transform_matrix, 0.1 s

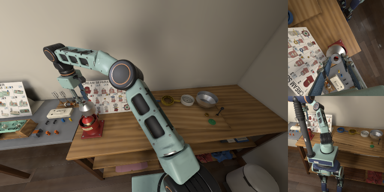R 489 444 320, -1 0 -100, -97 24 1, 39. Base. Camera 3 126 761, 74 -8 -67, -11 -99 0
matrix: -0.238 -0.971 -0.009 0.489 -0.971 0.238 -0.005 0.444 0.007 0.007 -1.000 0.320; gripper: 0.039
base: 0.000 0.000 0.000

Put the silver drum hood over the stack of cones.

matrix: -0.153 -0.988 0.001 0.486 -0.988 0.153 0.002 0.476 -0.003 -0.001 -1.000 0.307; gripper: 0.029
